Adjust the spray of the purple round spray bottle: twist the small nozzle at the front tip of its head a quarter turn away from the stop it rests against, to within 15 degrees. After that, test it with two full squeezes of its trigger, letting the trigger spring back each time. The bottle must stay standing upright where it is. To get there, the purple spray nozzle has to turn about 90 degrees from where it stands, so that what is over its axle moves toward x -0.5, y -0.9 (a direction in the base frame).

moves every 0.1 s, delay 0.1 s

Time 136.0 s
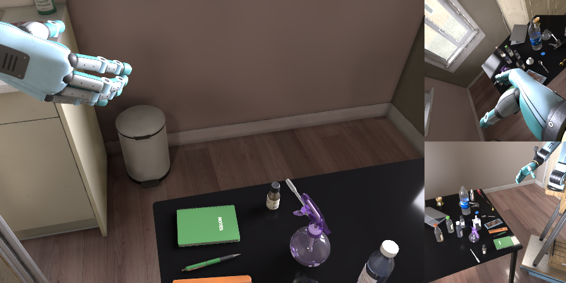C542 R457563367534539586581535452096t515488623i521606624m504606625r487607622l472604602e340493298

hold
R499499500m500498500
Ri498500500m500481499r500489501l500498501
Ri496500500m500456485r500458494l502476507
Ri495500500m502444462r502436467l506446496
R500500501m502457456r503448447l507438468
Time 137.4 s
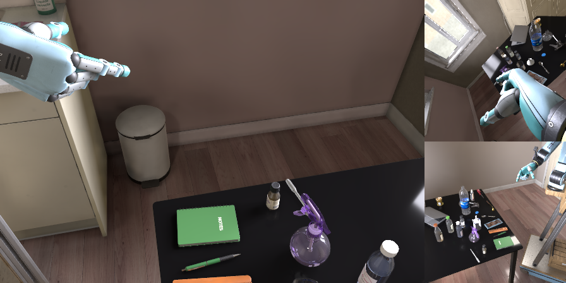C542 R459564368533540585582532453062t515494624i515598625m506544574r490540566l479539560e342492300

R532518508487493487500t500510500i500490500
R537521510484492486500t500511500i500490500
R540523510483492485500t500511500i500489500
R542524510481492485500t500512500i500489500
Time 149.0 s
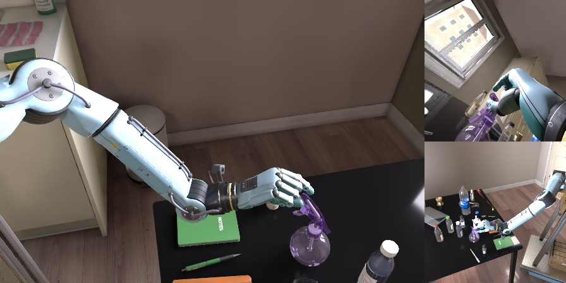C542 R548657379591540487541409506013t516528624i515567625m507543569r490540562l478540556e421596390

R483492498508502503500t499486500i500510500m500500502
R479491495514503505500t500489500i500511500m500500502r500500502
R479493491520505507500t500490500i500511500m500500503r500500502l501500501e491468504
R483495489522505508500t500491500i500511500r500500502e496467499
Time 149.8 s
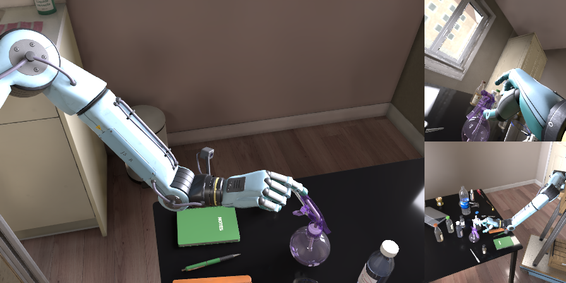C542 R539656375584554497551418472052t514501624i515592625m507543574r490540566l479539559e420579389

R497503488525505509500
R498504488525505509500t501497500
R499503488525505509500
R500504489525506509500
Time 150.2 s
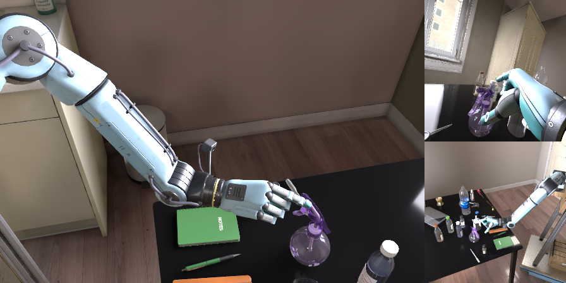C542 R538657372580560506555432452066t515492624i515602625m507543574r490540566l478539560e422572385

R501504489525506509500
R502504490524506509500e512479478
R502504491524505509500e512480477
R502505492525505509500
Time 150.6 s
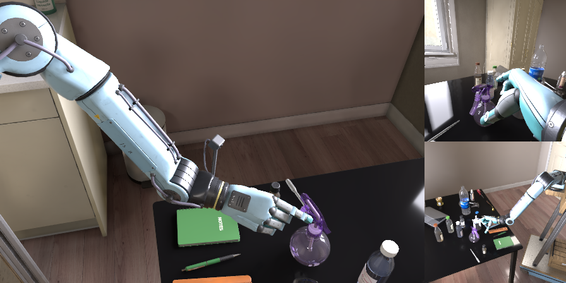C542 R538659369574564518557453432066t515492624i515602625m507543574r490540566l478539560e426565378

R504504492525505509500
R504505493525506509500
R505504494525506509500
R505504496524505509500
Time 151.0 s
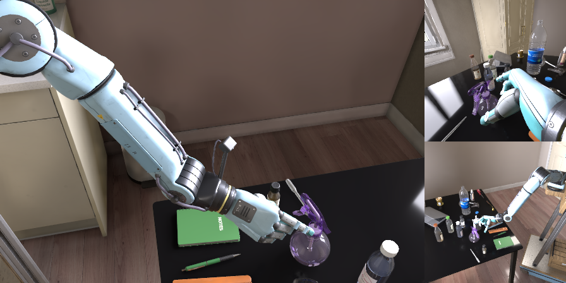C542 R539661367569565531556478420066t515492624i515602625m507543574r490540566l478539560e431559370

R505502498520504507500
R504501499515503505500
R502500500509502503500
R501499500505501502500
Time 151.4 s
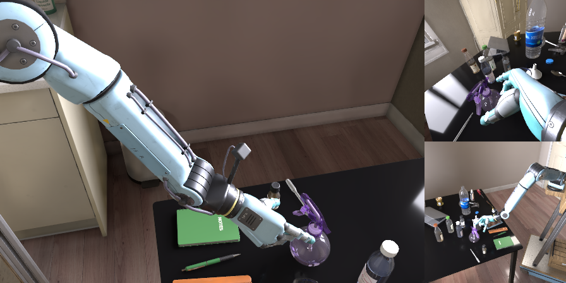C542 R541663367566562542552502415066t515492624i515601625m507543574r490540566l478539560e435556361

R500499500
hold
hold
hold
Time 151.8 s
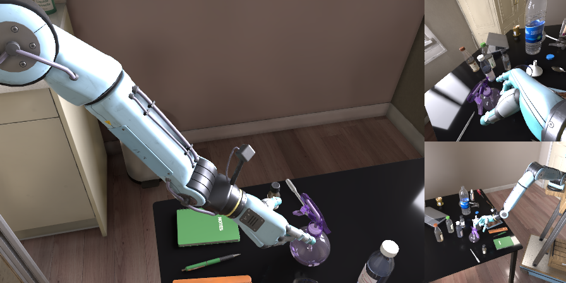C542 R541663367565561544552507415066t515492624i515602625m507543574r490540566l478539560e436555360

hold
hold
hold
R499500499
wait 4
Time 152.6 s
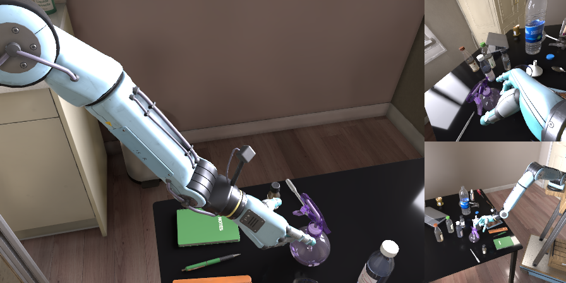C542 R542663367565562544552507415066t515492624i515602625m507543574r490540566l478539560e436555359

R503502502
R507506505
R513512509
R517515511t500501500i500499500
R518518511
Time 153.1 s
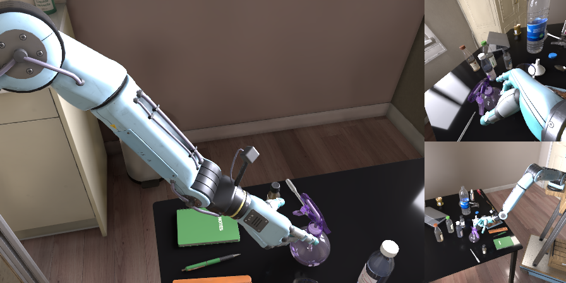C542 R544665369565562544552507415066t515492624i515601625m507543574r490540566l478539560e437558360

R517516511t500502500i500498500
R513513509t500503501i500496501
R509509507t500510502i500490502m500500499r500500498l501501499
Rt500503500i500497500m499500500r500501500l501500500
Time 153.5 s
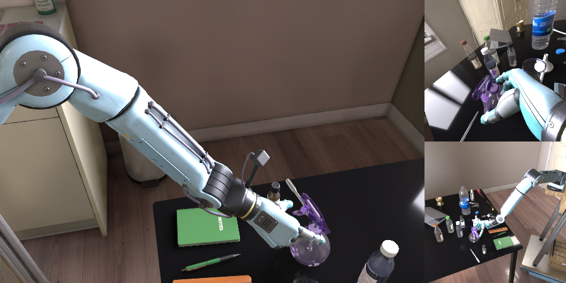C542 R550671372565562544552507415061t515495625i515598626m507543574r490540566l478539560e439566362

Rt500503500i500497500r500500499
R500500500499500499500t500512501i501487501m500500498r500500498l500500498
R501500499t500521501i501478501m500500497r500500497
R501500498498500499500t501531498i502468498r500500497l501500497e498505506
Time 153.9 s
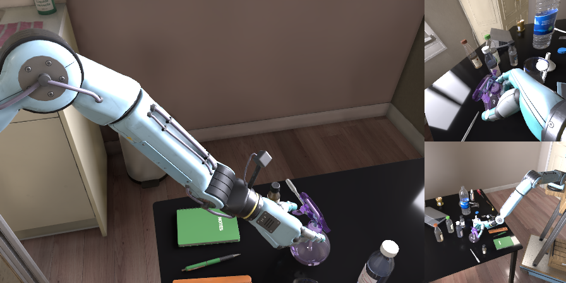C542 R551672372566561544552506415047t515505626i516588627m506543572r490540564l479539558e440569363

R501500497498500498500t502535496i502465495m500500497r500500497l501501497
R501499496497500498500m500500497r500500497
R501499496497500498500t504538488i504464488m500500497r500500497l500500498
R501499495496500498500t504536489i504467489m500500497r500500497l500500498
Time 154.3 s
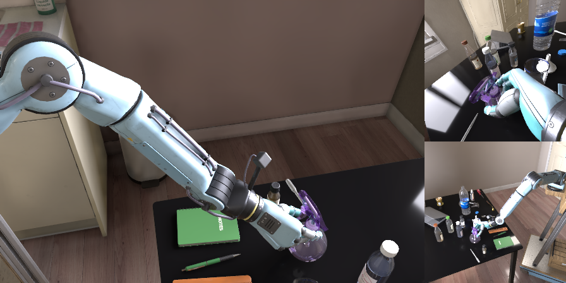C542 R551672372566562543552503415033t515513626i515578627m506543569r490540561l479540555e439570364

R501499496496500498500t504537489i504466489m500500497l500500498
R501499496496500497500t504535490i502467489m500500497r500501497l500501498
R501499496496500497500t504536490i501466489m500500497l500501498
Rt504537489i501464488
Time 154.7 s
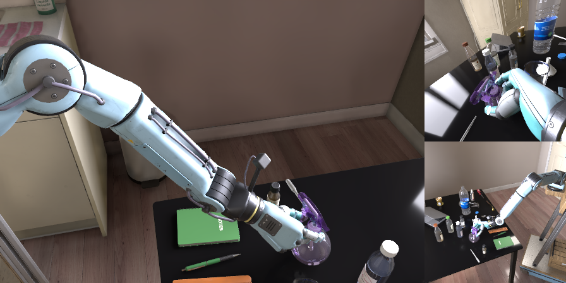C542 R552673370568562540552498415033t515514625i517578626m506543565r490541558l479540553e439572365

R500499498498500498500t505538489m500501498r499501499l500501499
Rl500501499
hold
Rt502538489r500502499
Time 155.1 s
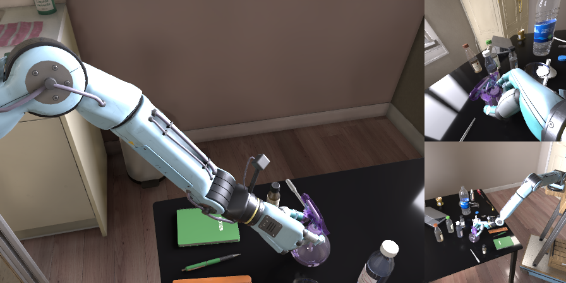C542 R552673370569561539552496415033t517514625i513578625m506544563r490542556l478542551e439573366

hold
hold
R498498501502500501500t500520497i503481497r500499500
R496497503504500503500t501500500i500499500
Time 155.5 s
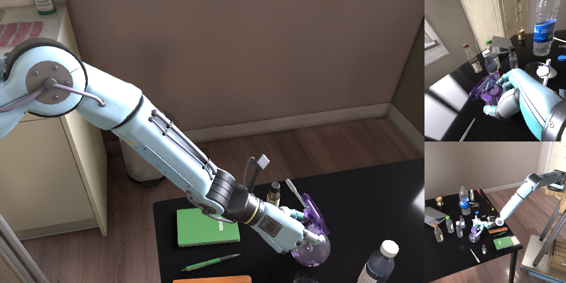C542 R552673370569561539552496415033t517513625i513578625m506544563r490543556l478542551e439573366

R496497504505500503500t500499500i500501500
R496496504505500503500
R497497503504500502500
R497497503504500502500t499497499i501504500m500499503r500499502l500499501
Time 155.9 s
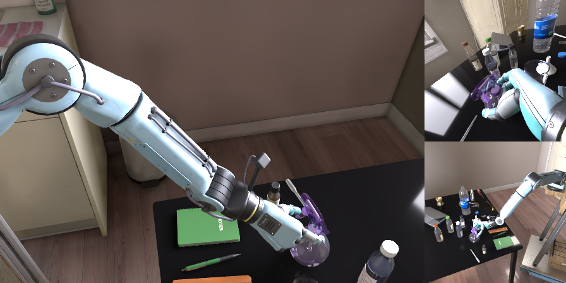C542 R551672371567561542552502414045t518506625i513586625m506544563r490542556l478542551e439570364

R497497503503500502500t498495499i502507500m500500506r500499504l501498505
R497497503503500502500t497498500i502505500m500498507l500499504
R497498503t496498500i502506500m500500506r500499506l501498504
R498498502502500501500t498499500i501502500m500500505l501499504
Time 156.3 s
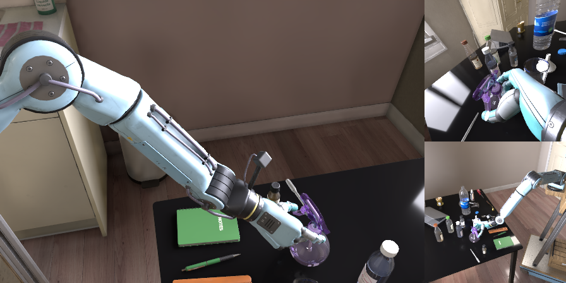C542 R551672372566561544552505415052t516501624i515592625m506543569r490541560l478540555e439569364

R498498502t499497500i500504500m500501504r500500504l501499504
Ri500501500r500500502
Rt501498500r500500502
Rr500500502l500500501
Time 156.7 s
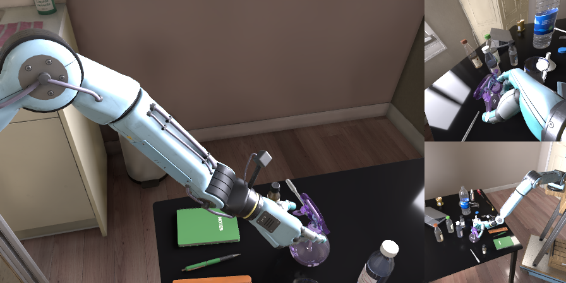C542 R551672373565561544552507415057t514499624i515596625m506544574r490540564l479539559e439569363

hold
hold
R500499498499500499500t500505500i500496500
R500499497498500499500t500508501i500494501
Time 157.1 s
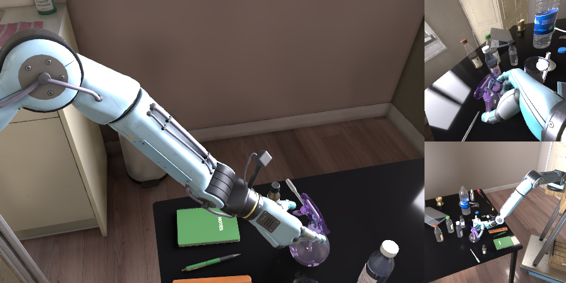C542 R551672373565561544552507415057t515498624i515596625m506544574r490540566l479539560e439569363

R501500496t500520501i500481501m500500498r500500498l500501498
R501500497497500498500t501524499i501477500m500500497r500500497l501500497
R501500496497500498500t501535495i502466496m500500497
R501500497497500498500t503536493i503465494m500500497r500500497l501501497
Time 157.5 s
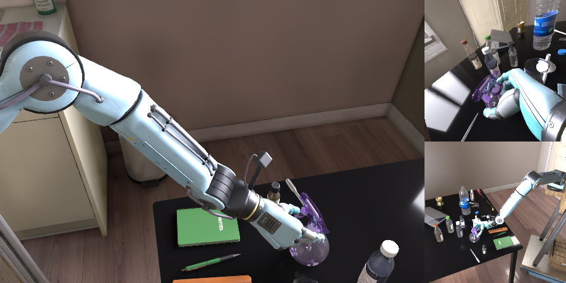C542 R551672372566562543552503415035t514513625i515582626m506544571r490540564l479539557e439570364

R501499496497500498500t504536490i504463489m500500497r500500497l501501497
R501500496497500498500t504538489i504462488m500500497
R501500496496500497500t504539488i504461488m500500497r500500497l500500498
R501499496496500497500i504463488m500500497l500500498
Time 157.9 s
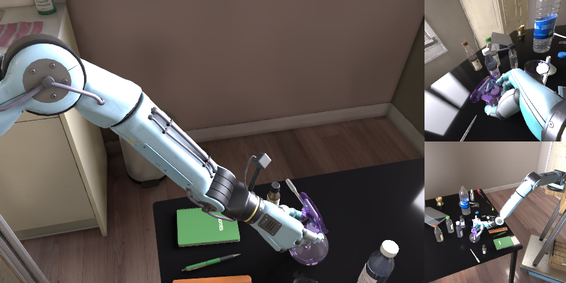C542 R552673371567562541552500415032t515515625i514579625m506544568r490540561l479540554e439571364

R500500496496500498500t504540487m500500497r500501497l500500498
hold
Rt503540487m500500497r500501498l500501499
hold
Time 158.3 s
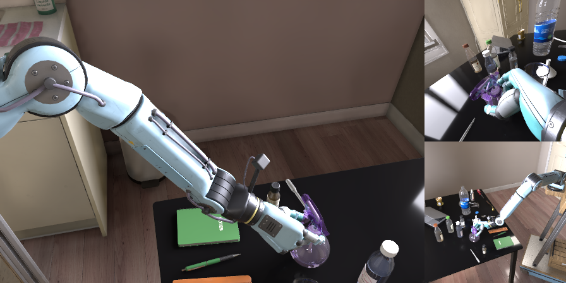C542 R552673370569562539552496415032t516515624i514579625m506544565r490541558l479540552e439573366

R499499500
Rt501539488i506462488m500501499r499501499l500501499
hold
hold
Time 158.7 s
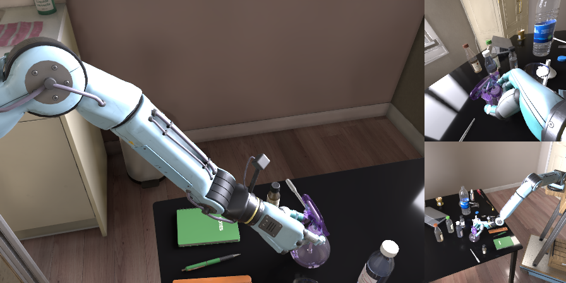C542 R552673370569562538552495415032t516515624i513580625m506545562r490542556l478542551e439573366

R498499502502500501500t500521496i503480497
R497498504505500502500t501500500i501500500m500499500r501499500l500499501
R496497505506500503500i500501500
R496497504505500503500t501500500
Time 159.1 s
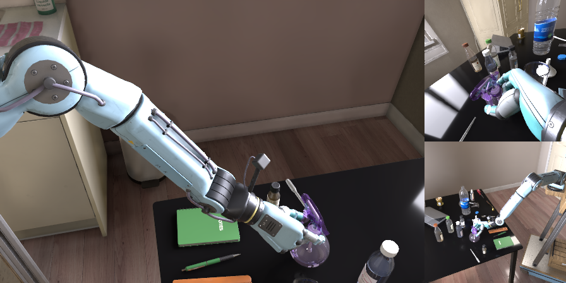C542 R552673370568562540552498415036t516513625i514583625m506544562r490541556l478541551e439572365

R497497503504500502500t500504500
R498498502503500502500t498497499i500503500m500500503r500499502l501500502
R497498503503500502500t497493499i501506500m500499506r499499503
R497498503503500502500t497495499i502505500m500499509r499501505l501499505
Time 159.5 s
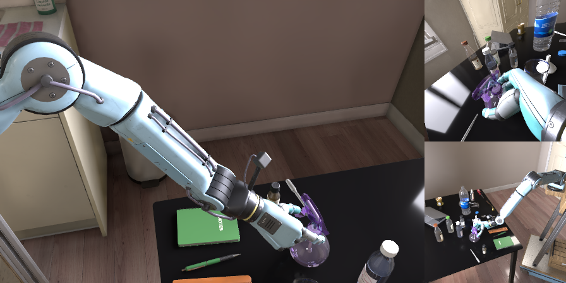C542 R551672372566562543552504415049t518504624i513591625m506544565r491540558l479541553e440569364

R497498503t495495500i502507500r500500506l500499503
Rt498497500i502504500m500501505l500500503
R498497502501500500500t500496500i500505500m500501503r500499504l500500502
Rt501498500i500501500
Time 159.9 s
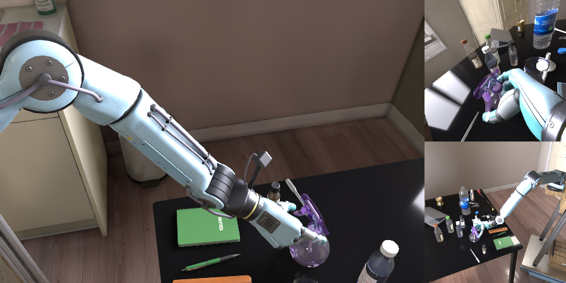C542 R551672373565562544552506415057t514499624i516597625m506544573r491540564l478540557e440569363

R499498500i499499500
R499498499t501499500i500499500m500500501l500500501
R498497499t500496501i500503500
R495495498t500495501i500505500
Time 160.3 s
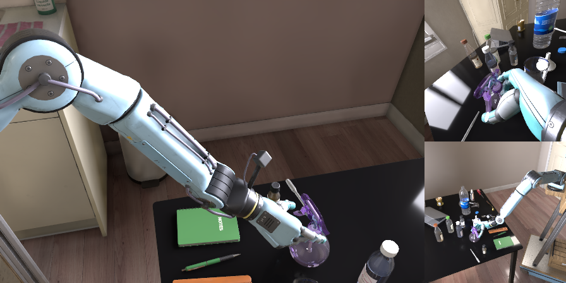C542 R550672373565561544552507415058t515497624i515597625m506544574r490540565l478540558e440569363

R491490495t500496500i500503500l500499501
R487484493
R483477490
R480471489l501500500
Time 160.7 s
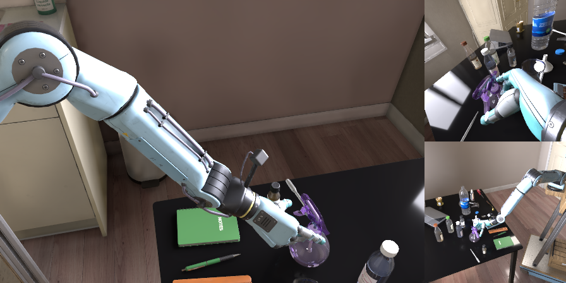C542 R547668371565561544552507415065t515493624i515601625m506544574r490540566l478539559e438563362

R478464489e485461494
R478459489e482458494
R479454490
R481451491
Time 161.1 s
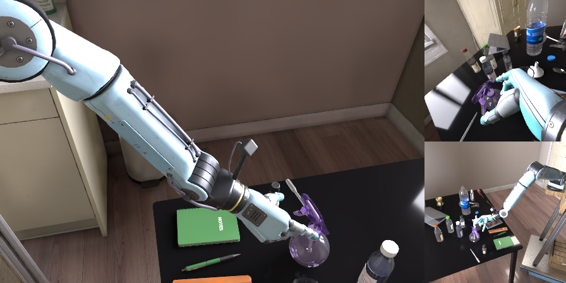C542 R542658368565561544552507415065t515492624i515601625m506544574r490540566l479539559e435554360

R486457493
R490466495
R494479497
hold
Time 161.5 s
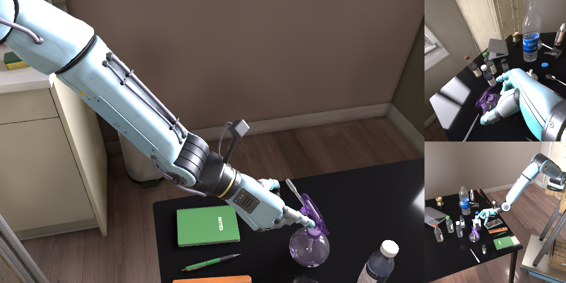C542 R538646366565561544552507415065t515492624i515601625m506544574r490540566l479539559e429542358

hold
hold
hold
hold
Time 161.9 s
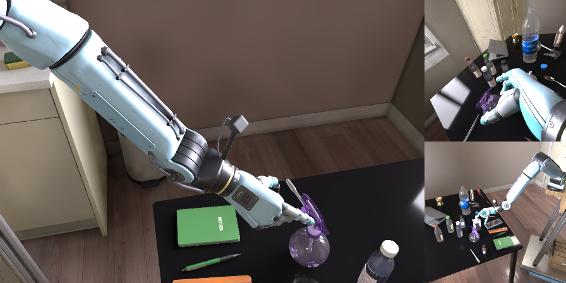C542 R537644366565561544552507415065t515492624i515601625m506544574r490540566l479539559e428540357

hold
hold
hold
hold
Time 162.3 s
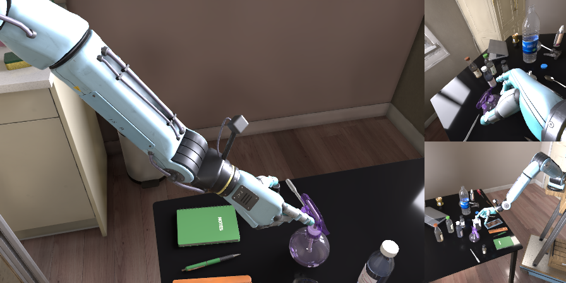C542 R537644366565561544552507415065t515492624i515601625m506544574r490540566l479539559e428540358

hold
hold
hold
hold
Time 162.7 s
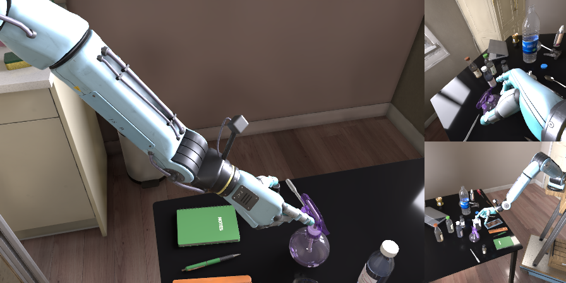C542 R537644366565561544552507415065t515492624i515601625m506544574r490540566l479539559e428540358

done
